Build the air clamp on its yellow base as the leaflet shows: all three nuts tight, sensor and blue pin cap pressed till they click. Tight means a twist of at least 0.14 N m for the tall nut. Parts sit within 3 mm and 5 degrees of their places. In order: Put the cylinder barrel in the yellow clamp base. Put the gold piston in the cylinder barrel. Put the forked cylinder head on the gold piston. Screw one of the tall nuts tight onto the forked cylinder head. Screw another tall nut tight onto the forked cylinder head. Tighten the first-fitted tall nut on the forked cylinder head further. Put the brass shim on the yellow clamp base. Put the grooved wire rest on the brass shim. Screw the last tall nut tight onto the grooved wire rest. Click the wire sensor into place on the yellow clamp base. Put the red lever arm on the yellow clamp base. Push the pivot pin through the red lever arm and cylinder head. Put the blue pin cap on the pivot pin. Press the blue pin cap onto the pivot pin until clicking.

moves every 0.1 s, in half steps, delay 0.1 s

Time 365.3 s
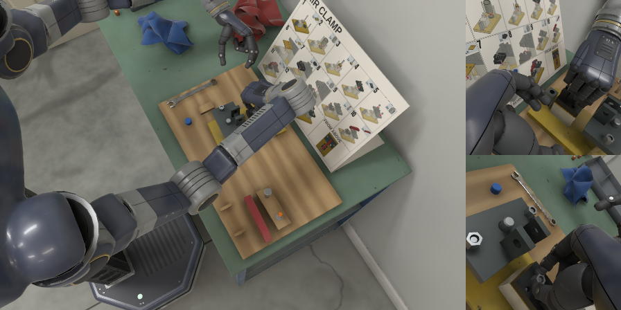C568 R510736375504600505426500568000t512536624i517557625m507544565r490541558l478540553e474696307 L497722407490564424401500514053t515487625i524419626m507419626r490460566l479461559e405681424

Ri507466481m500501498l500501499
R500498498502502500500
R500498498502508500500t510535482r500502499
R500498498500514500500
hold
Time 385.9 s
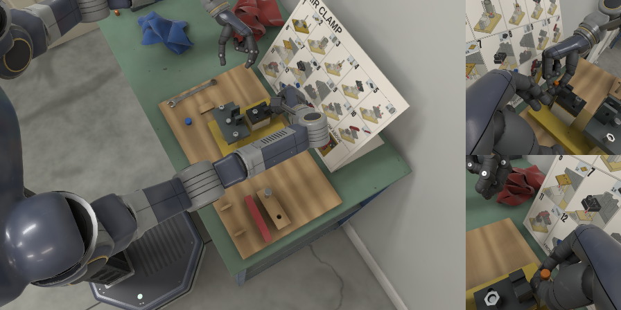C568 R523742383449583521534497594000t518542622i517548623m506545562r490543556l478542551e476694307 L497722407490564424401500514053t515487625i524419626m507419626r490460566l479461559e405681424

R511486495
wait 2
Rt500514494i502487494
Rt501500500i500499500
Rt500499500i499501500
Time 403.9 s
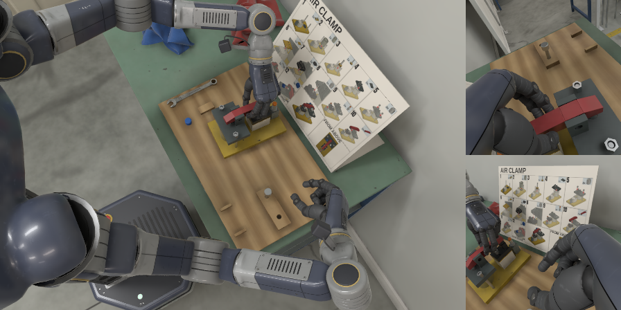C568 R532697305444564552568500573011t516529624i515566625m506544574r490540566l479539560e480705270 L506728373470595488456498590021t515471625i524435625m507435625r490457556l478458551e437670409

Lt500504500r500501504l500502504
Lt500501500r500503504l501502504
Lr500502504l500501504
Lt500499500r500501505
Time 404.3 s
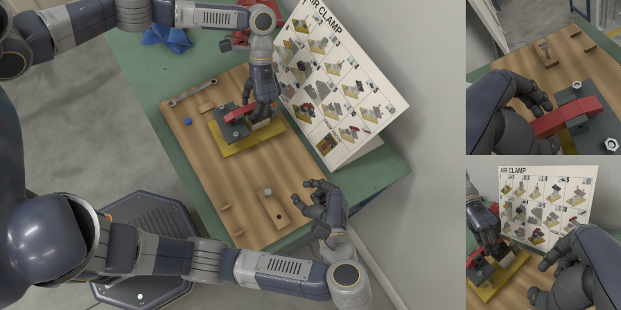C568 R532697305444564552568500573011t516529624i515566625m506544574r490540566l479539560e480705270 L506728373470595488457498590031t515477624i524431626m507431625r490459561l478460555e437670408

Ll500499503
Lr500500502l501500502
Lr500500501
hold
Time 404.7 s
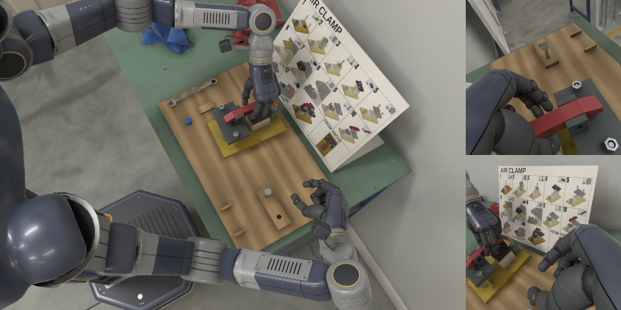C568 R532697305444564552568500573011t516529624i515566625m506544574r490540566l479539560e480705270 L506728373470595488457498590030t515476624i524430626m507431625r490460565l479461559e437670408

L500490502t500501500i500499500m500498500
L503476504e510480497
L509464495500498498500
L511460481503494496500
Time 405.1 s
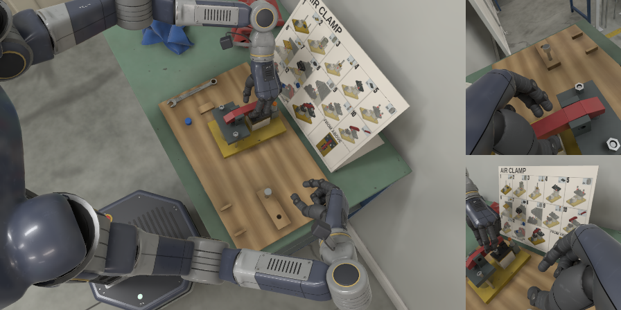C568 R532697305444564552568500573011t516529624i515566625m506544574r490540566l479539560e480705270 L507725374470595488456498590032t515476624i524430626m507430625r490460566l479461559e437668409

L512466457507488493500
L513476431512480487500
L509488412514474486500e490492513
L508496406514470484500e497488508
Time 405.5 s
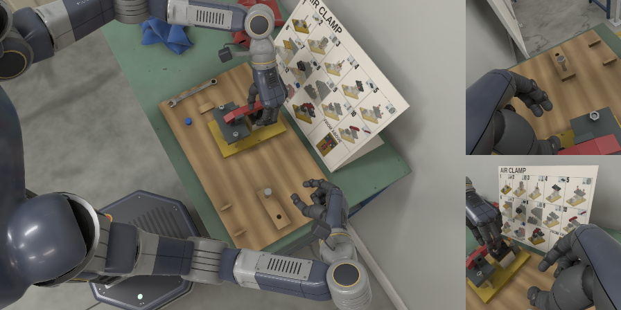C568 R532697305444564552568500573011t516529624i515566625m506544574r490540566l479539560e479705270 L511719362478597491446496584032t515477624i524430626m507429625r490460566l479461559e436666411

L506500404514470482500e510480497
L506506404514470482500
L506510404514470482500
L504514404514470482500
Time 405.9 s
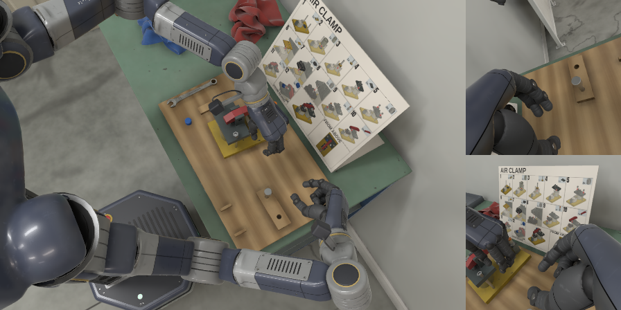C568 R532697305444564552568500573011t516529624i515566625m506544574r490540566l479539560e480705270 L513720341493600499428495569032t515477624i524430626m507429625r490460566l479461559e438661411

L506520408514472482500
L505526412512474483500
L505528430510478485500e537504434
L504528456505486491500e522510452
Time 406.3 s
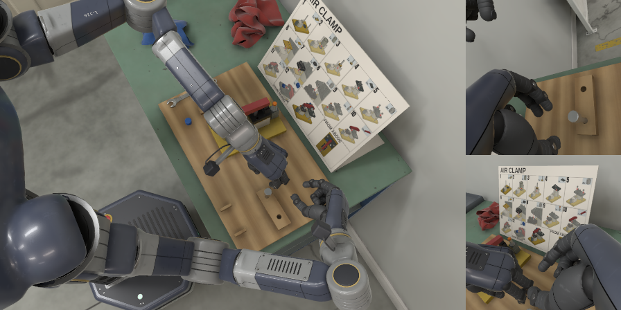C568 R532697305444564552568500573011t516529624i515566625m506544574r490540566l479539560e480705270 L515725321504600509415499553032t515477624i524430626m507429625r490460566l479461559e448657398

L501520478503492496500
hold
L496502501
L498500502
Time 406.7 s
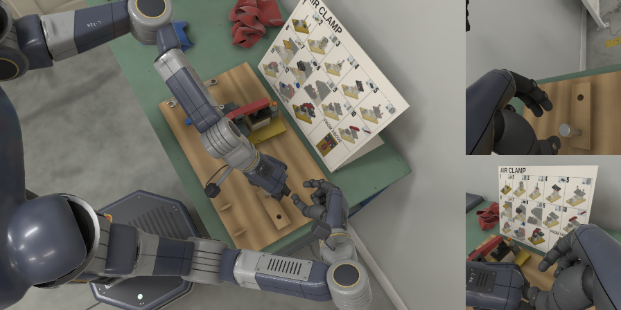C568 R532697305444564552568500573011t516529624i515566625m506544574r490540566l479539560e480705270 L516729317507599511413500549032t515477624i524430626m507429625r490460566l479461559e451658391

hold
hold
L499518504500502498500
L501538506
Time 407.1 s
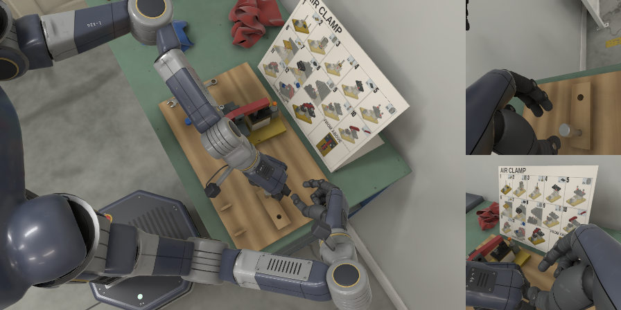C568 R532697305444564552568500573011t516529624i515566625m506544574r490540566l479539560e480705270 L516729317507599511413500549032t515477624i524430626m507429625r490460566l479461559e451658390

L501548506
L499546504e500524488
L499536506e499516492
L499524504500500498500e499512494
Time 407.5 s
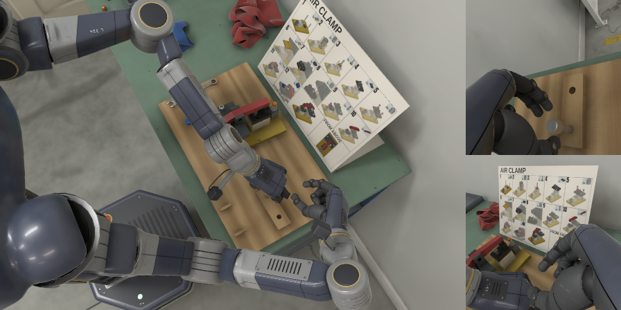C568 R532697305444564552568500573011t516529624i515566625m506544574r490540566l479539560e480705270 L517740318507599511413501549032t515477624i524430626m507429625r490460566l479461559e451664389

L498514502
hold
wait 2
Lt500495500i500506500m500505500
hold
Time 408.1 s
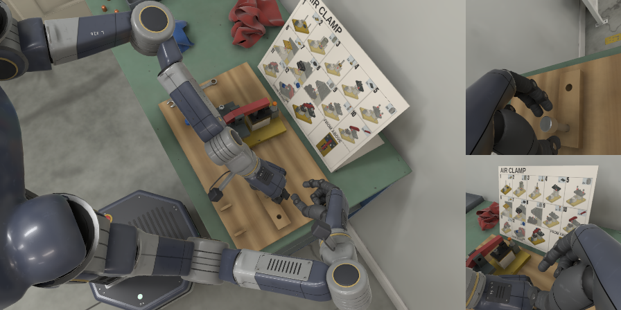C568 R532697305444564552568500573011t516529624i515566625m506544574r490540566l479539560e479705270 L517742318508599512413501549032t515477624i524430626m507429625r490460566l479461559e450666388

Lt500495500i500506500m500505500
Lt500496500i500506500m500505500
Lt500496500i500506500m500505500
Lt500496500i500506500m500505500
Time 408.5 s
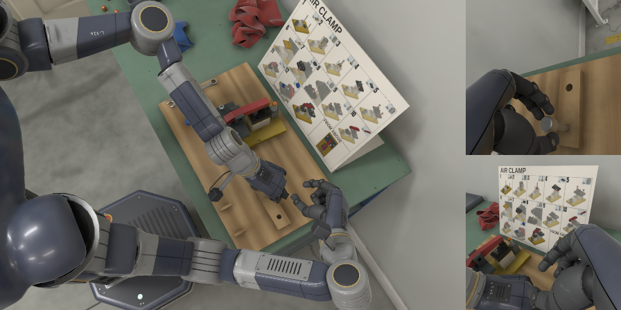C568 R532697305444564552568500573011t516529624i515566625m506544574r490540566l479539560e479705270 L517742318508599512413501549021t515471624i524436626m507435625r490460566l479461559e450666388

Lt500496500i500506500m500505500
Lt500501500i500501500m500505500
Lt501492497i499504498m499503498r500500499
Lt502483495i498507497m499505497r500500497l500500498
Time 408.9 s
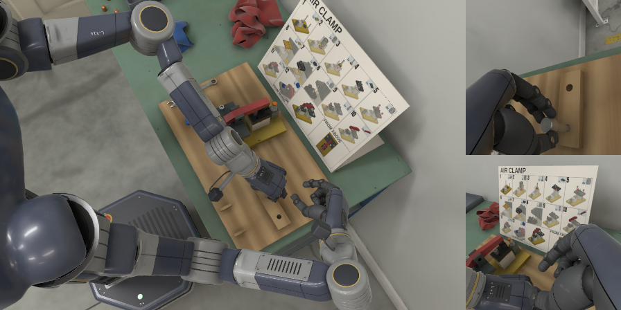C568 R532697305444564552568500573011t516529624i515566625m506544574r490540566l479539560e479704270 L517742318508599512413501549014t515470625i524442626m507440626r490460566l479461559e450666388

Ll501500497
Lm500506497r500500497
Li498509497m500507497r500500497l501499497
Lt501486495
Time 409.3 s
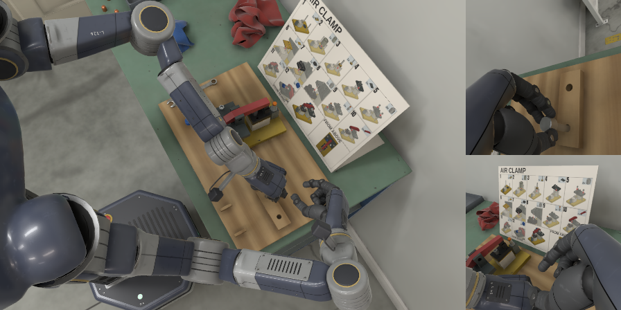C568 R532697305444564552568500573011t516529624i515566625m506544574r490540566l479539560e479704270 L517742318508599512413501549012t516467624i524441626m506440625r490460563l479461557e450666388

Lt501485495r500500497l500500498
Lr500500497l500500498
Lt501484495l500500498
L496490501i499510497m499508497r500499497l500499498
L496474501t501483494l500499498
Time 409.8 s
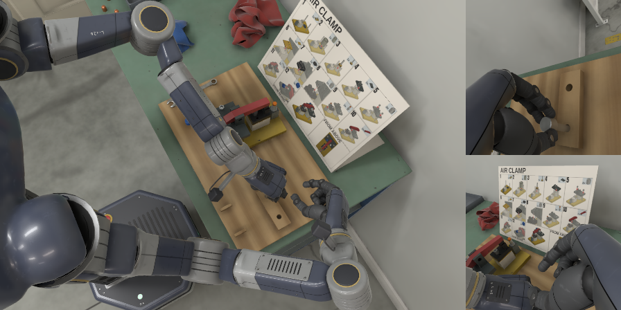C568 R532697305444564552568500573011t516529624i515566625m506544574r490540566l479539560e479704270 L517742318508599512413501549012t515467624i524441626m506440625r490460559l479460553e450666388

L496454503498500500500i498510496m500508496
L493436509496498501500m500509496r500499499l500499499
L489424521490494503500t502481493i497510496m500510495e491464539
L483420536477488503500t502480493r500499499l500499499e476468559
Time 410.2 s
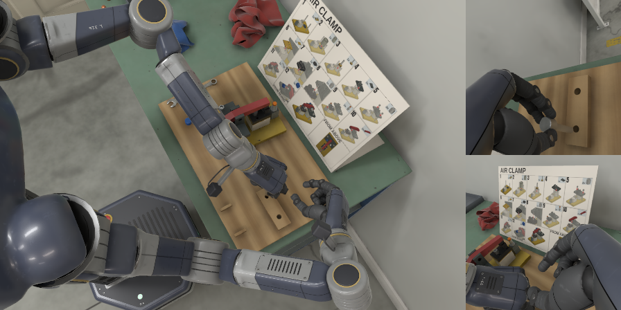C568 R532697305444564552568500573011t516529624i515566625m506544574r490540566l479539560e479705270 L517733319508599510413502549011t515467624i524442625m506440625r490459557l478459552e450662392

L479426552467480504500r499499499
L473444565461476507500
L468462573459476507500
L466474576459476507500e413528577
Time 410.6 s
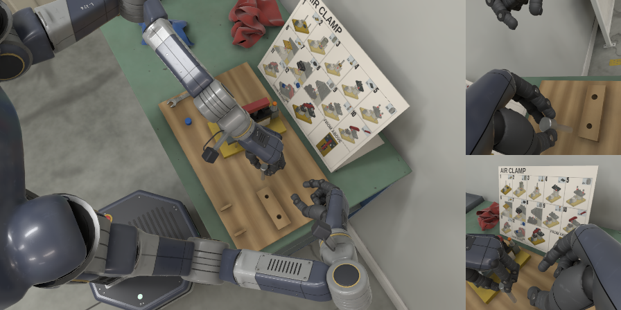C568 R532697305444564553568500573011t516529624i515566625m506544574r490540566l479539560e480705270 L513718329504599488407508535011t515467624i524442625m506440625r490458556l478458551e440659408

L466482578457476506500e409528567
L465488580459476507500
L463494582459478507500
L463496582459478507500
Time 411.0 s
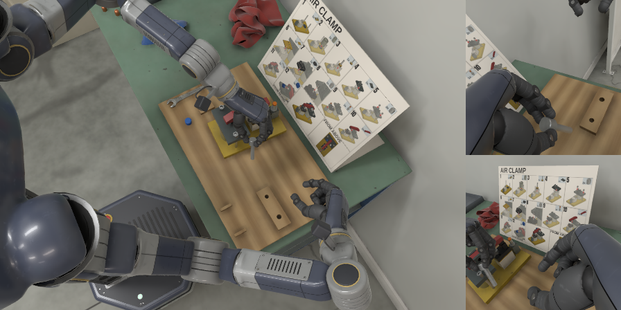C568 R532697305444564552568500573011t516529624i515566625m506544574r490540566l479539560e480705270 L506713346504591458402511514011t515467624i524442625m506440625r490458556l478458551e420666424

L463500584459476507500e397544519
L463502582459476507500
L461504580461478507500
L463506580461478507500
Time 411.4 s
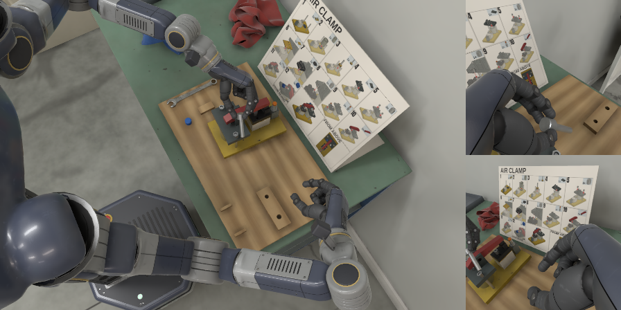C568 R532697305444564552568500573011t516529624i515566625m506544574r490540566l479539560e480705270 L499713363510573433401507492011t515467624i524442625m506440625r490458556l478458551e396677429

L464508578457476506500e422558468
L464512574457476506500e431554461
L465518570457476506500e441552454
L467526564453474508500e452550449
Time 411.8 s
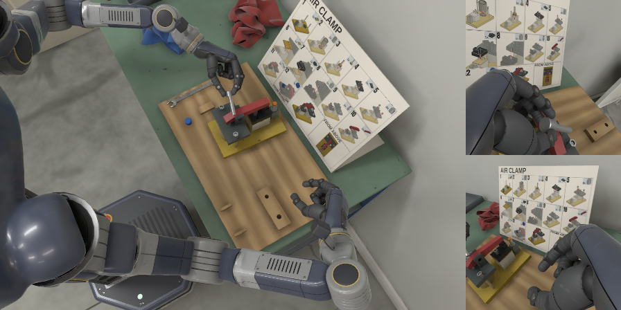C568 R532697305444564552568500573011t516529624i515566625m506544574r490540566l479539560e480705270 L491714381521550416404497473011t515467624i523442625m506440625r490458556l478458551e377690422

L475538551455474508500e467548447
L484554532459476507500e481548445
L491560511469482504500e496540453
L499550496486492502500
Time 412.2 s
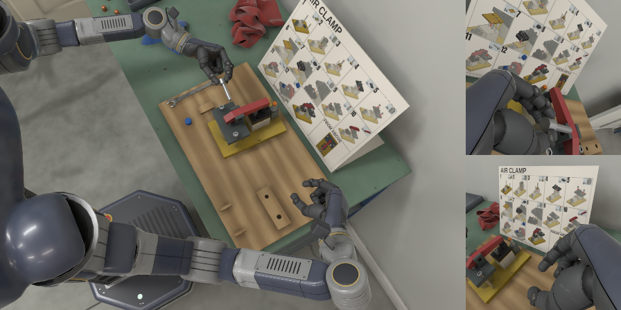C568 R532697305444564552568500573011t516529624i515566625m506544574r490540566l479539560e480705270 L487721392537521409411479459011t515467624i523442625m506440625r490458556l478458551e368701410

L501532492496498501500
L501514494
hold
hold
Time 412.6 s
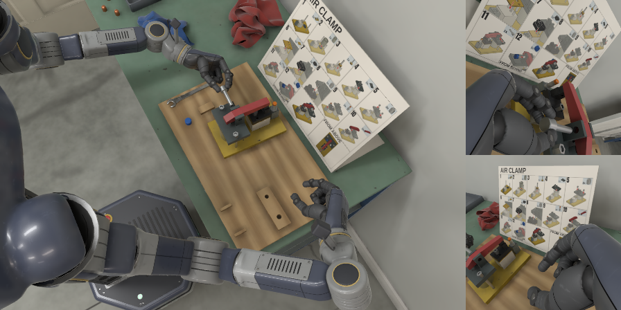C568 R532697305444564552568500573011t516529624i515566625m506544574r490540566l479539560e480705270 L487729391540514410413475457011t515467624i523442625m506440625r490458556l478458551e369705405

hold
L501498496498500500500
L503498492496498497500
L503498490496498497500
L501498492496498497500
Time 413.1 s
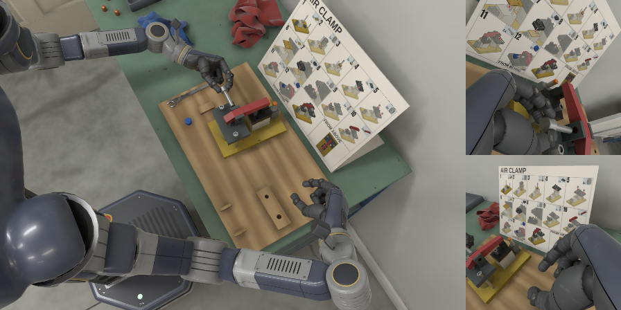C568 R532697305444564552568500573011t516529624i515566625m506544574r490540566l479539560e480705270 L488729391541513410413475457011t515467624i523442625m506440625r490458556l478458551e369706404

L501498494
hold
hold
hold
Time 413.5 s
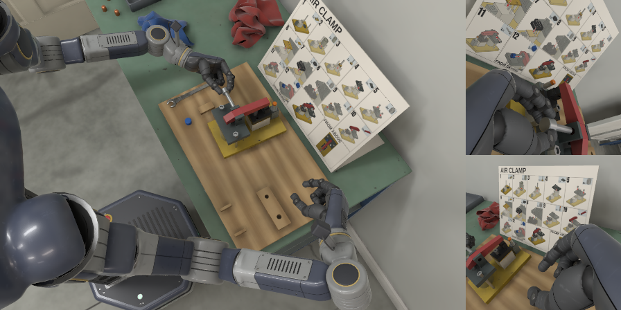C568 R532697305444564552568500573011t516529624i515566625m506544574r490540566l479539560e480705270 L488729390542511410413475457011t515467624i523442625m506440625r490458556l478458551e369707403

hold
L496500497
L499500494
L501498492
L501498490
L501498490
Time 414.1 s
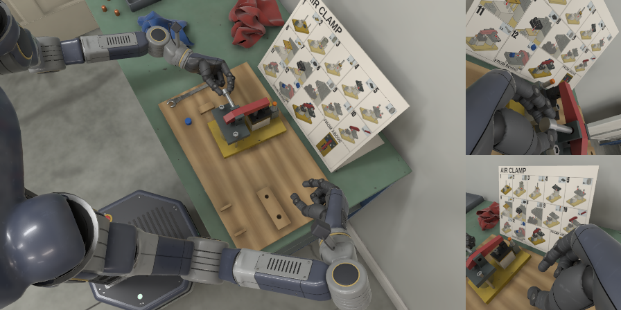C568 R532697305444564552568500573011t516529624i515566625m506544574r490540566l479539560e480705270 L489729388542511410413475457011t515467624i523442625m506440625r490458556l478458551e369707403

hold
hold
hold
L496498499
L493498505
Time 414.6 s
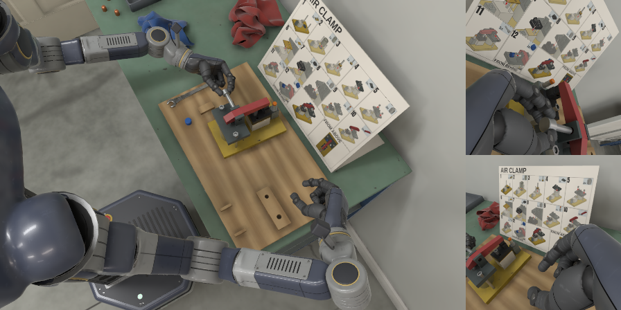C568 R532697306444564552568500573011t516529624i515566625m506544574r490540566l479539560e480705270 L489729388542511410413475456011t515467624i523442625m506440625r490458556l478458551e369707403

L495498507
hold
hold
hold
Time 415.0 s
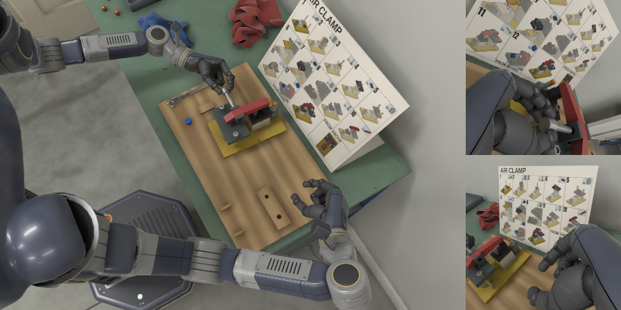C568 R532697305444564552568500573011t516529624i515566625m506544574r490540566l479539560e480705270 L488729389542511410413475457011t515467624i523442625m506440625r490458556l478458551e369707403

L498498498
L498498498502502500500
L498498498
hold
hold
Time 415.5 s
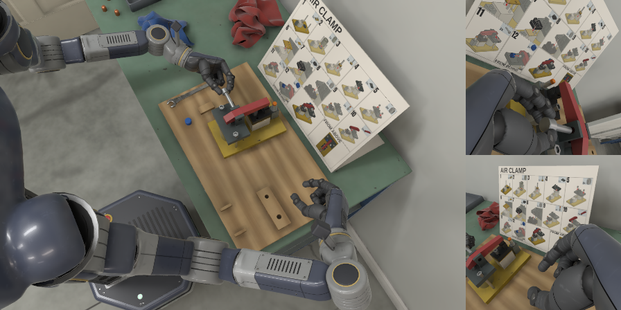C568 R532697305444564552568500573011t516529624i515566625m506544574r490540566l479539560e480705270 L488729389541512410413476457011t515467624i523442625m506440625r490458556l478458551e370706403

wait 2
L501498496500498500500
L503498492
L501498490
L501498490
hold
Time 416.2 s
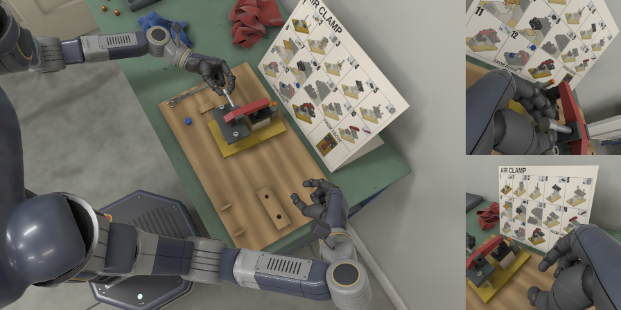C568 R532697305444564552568500573011t516529624i515566625m506544574r490540566l479539560e480705270 L489729388542512410413476456011t515467624i523442625m506440625r490458556l478458551e370707403

hold
hold
L496498499
L493498505
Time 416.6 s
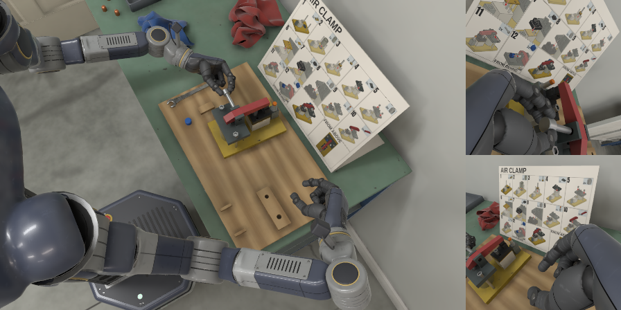C568 R532697306444564552568500573011t516529624i515566625m506544574r490540566l479539560e480705270 L489729388542512410413476456011t515467624i523442625m506440625r490458556l478458551e370707403

L495498505
hold
hold
L496500501
hold
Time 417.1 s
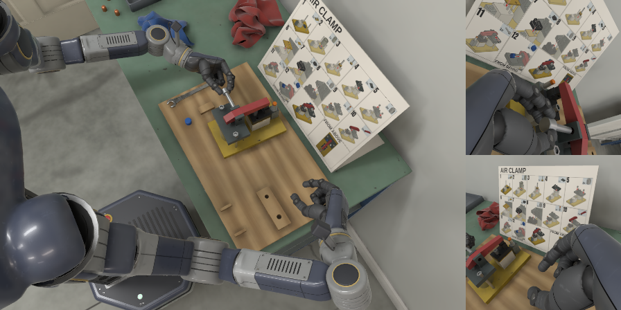C568 R532697305444564552568500573011t516529624i515566625m506544574r490540566l479539560e480705270 L488729389542512410413476457011t515467624i523442625m506440625r490458556l478458551e369707403

hold
hold
L501498494
L501498490
L501498490e503496508
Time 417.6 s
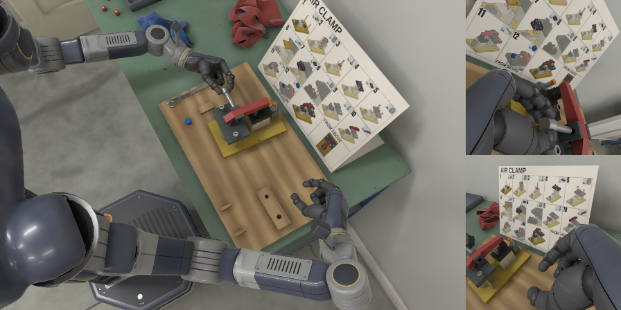C568 R532697305444564552568500573011t516529624i515566625m506544574r490540566l479539560e480705270 L488729389542512410413476456011t515467624i523442625m506440625r490458556l478458551e369707403

L501498492e505496509
L501498492e506498503
Le506500501
Lt501480493m500509497r500499500
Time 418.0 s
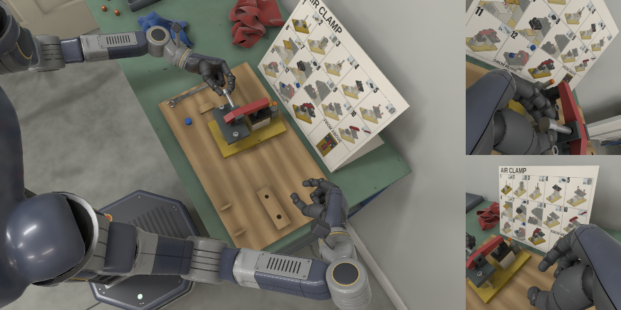C568 R532697306444564552568500573011t516529624i515566625m506544574r490540566l479539560e480705270 L489729388542512410413476456011t515467624i523442625m506440625r490458556l478458551e369706404

hold
hold
L496498499
L493498505
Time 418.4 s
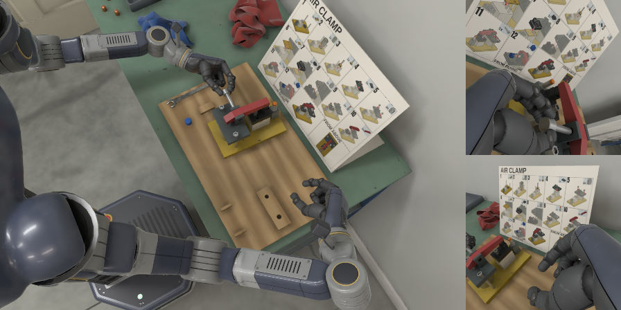C568 R532697306444564552568500573011t516529624i515566625m506544574r490540566l479539560e480705270 L489729388542512410413476456011t513467624i523442625m506440625r490457556l478458551e369706404

hold
hold
hold
L496500501
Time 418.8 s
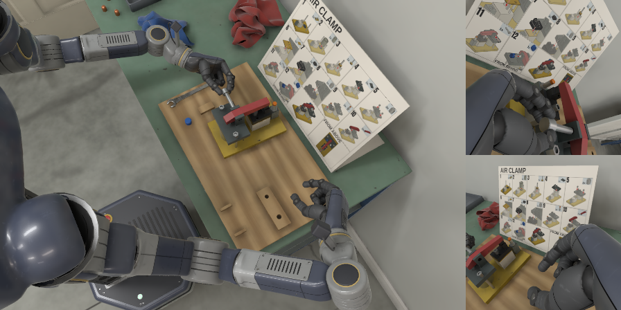C568 R532697305444564552568500573011t516529624i515566625m506544574r490540566l479539560e480705270 L488729389542512410413476457011t513467624i523442625m507439625r490457556l478458551e369706404

L496500501502498502500
Lt504480493m499511495
L496498499502498500500
L498498500502498500500
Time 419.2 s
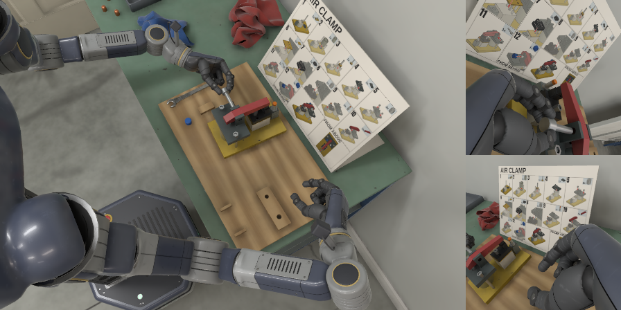C568 R532697305444564552568500573011t516529624i515566625m506544574r490540566l479539560e480705270 L488729389543513411414475455011t514467624i523442625m506439625r490457556l478458551e369706404

hold
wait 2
L498498498
L499498496498500498500
L499500492
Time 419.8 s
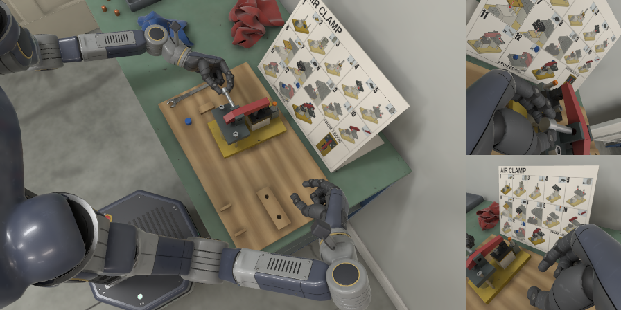C568 R532697305444564552568500573011t516529624i515566625m506544574r490540566l479539560e480705270 L488729390543514411414475455011t514467624i523442625m506440625r490457556l478458551e368706404

L501500492
L501498490
L501498490
hold
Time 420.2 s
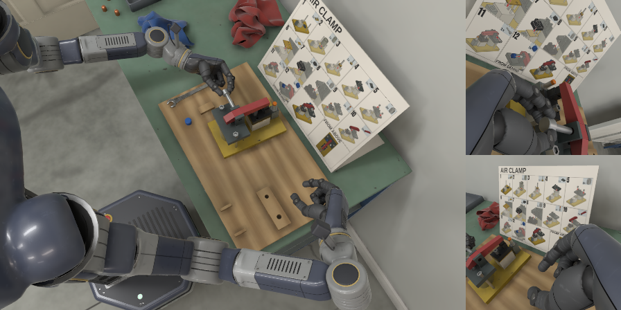C568 R532697305444564552568500573011t516529624i515566625m506544574r490540566l479539560e480705270 L489729388544513411414476454011t514467624i523442625m506440625r490457556l478458551e368706403

hold
L501498492
hold
hold
